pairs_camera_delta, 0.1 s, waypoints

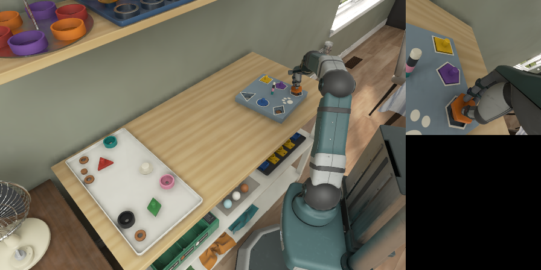R 475 -253 1370, 10 71 70, 4 -71 71, 7, tips 16 34 124, 24 54 125, 6 58 125. Base. Camera 898, -2 -69 -72

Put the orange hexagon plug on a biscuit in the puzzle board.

position x=+2 y=+3 z=+4 rotation rx=+0.1 ry=+0.2 rz=-0.1 grip=-7 thumb thumb_x=-1 thumb_y=+4 thumb_z=-1 index index_x=-1 index_y=-1 index_z=+0 middle middle_x=+0 middle_y=-4 middle_z=-1 | base forward=+0 left=+0 turn_left=+0.0
